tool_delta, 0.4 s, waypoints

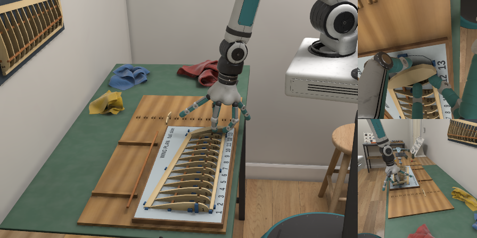R 86 785 1476, -20 98 -4, 22 0 -98, 40, tips 0 -28 146, 112 -37 129, 17 23 147, -16 22 147, -113 -37 129. Base. Camera 840, -2 46 89, 100 5 0

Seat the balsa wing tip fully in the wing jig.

R500498499500500500499t500500500i500500500m500500500r500500499l500500500 B500500500
